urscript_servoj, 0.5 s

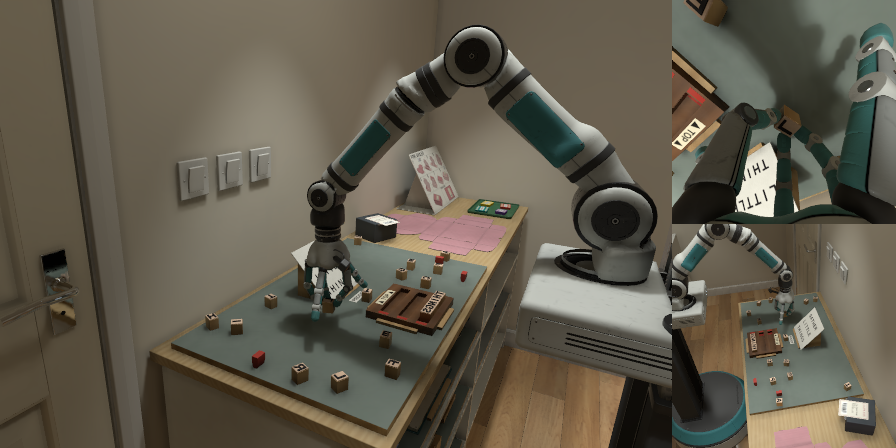R joints -4 39 101 1 43 8, 588 40 80, -6 0 -100, 100 -8 -6, 21, tips 0 -19 147, 107 -35 134, 11 17 147, -9 13 146, -104 -34 137. Torso joints 702. Base. Camera 122 889 566, 45 -84 -30, -88 -48 3
servoj([-0.0702, 0.6856, 1.7616, 0.0126, 0.7505, 0.1362])
rq_move(221)
set_thumb([0.000, -0.019, 0.147])
set_index([0.107, -0.035, 0.134])
set_middle([0.011, 0.017, 0.147])
set_ring([-0.009, 0.013, 0.146])
set_little([-0.104, -0.034, 0.137])
set_torso([0.702])
set_base([0.000, 0.000, 0.0000])

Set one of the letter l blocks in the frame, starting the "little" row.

servoj([0.1588, 0.5555, 1.9778, -0.0180, 0.7074, 0.0495])
rq_move(245)
set_thumb([0.000, -0.016, 0.145])
set_index([0.108, -0.035, 0.134])
set_middle([0.010, 0.012, 0.145])
set_ring([-0.009, 0.014, 0.146])
set_little([-0.108, -0.035, 0.132])
